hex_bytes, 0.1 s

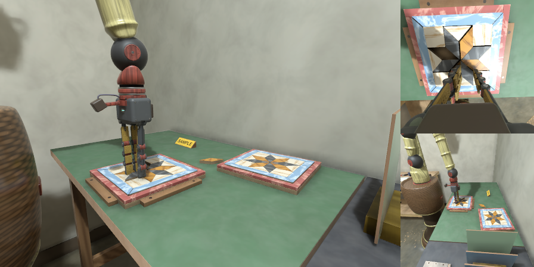R -165 196 515, 0 100 0, 69 0 -72, 31. Camera 1059, 0 20 98, 100 0 0

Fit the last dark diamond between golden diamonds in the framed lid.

8017F880881980B81CAA3
